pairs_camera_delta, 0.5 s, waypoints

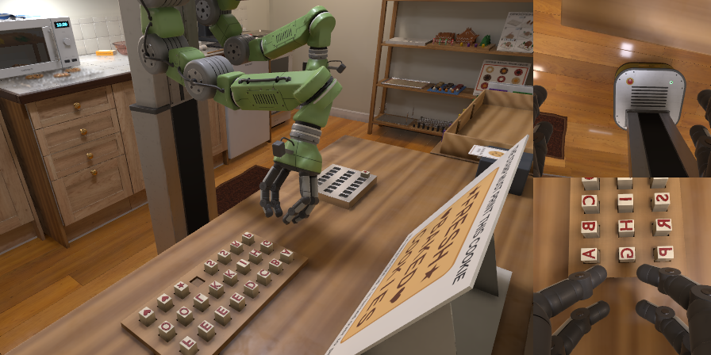R 34 72 754, -26 96 8, -80 -26 54, 25, tips 18 -21 147, 18 21 147, -18 20 147, -18 -20 147. L 164 -244 1253, 1 89 46, -46 41 -78, 126, tips 18 74 147, 18 -74 147, -18 -74 147, -18 74 147. Base. Camera 486, -2 -89 -46

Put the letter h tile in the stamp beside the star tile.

R: position x=-60 y=+45 z=-55 rotation rx=-0.3 ry=-0.1 rz=+0.2 grip=-1 thumb thumb_x=+0 thumb_y=+0 thumb_z=+0 index index_x=+0 index_y=+0 index_z=+0 middle middle_x=+0 middle_y=+0 middle_z=+0 ring ring_x=+0 ring_y=+0 ring_z=+0 | L: position x=+0 y=+0 z=+0 rotation rx=+0.0 ry=+0.0 rz=-0.1 | base forward=+0 left=+0 turn_left=+0.0
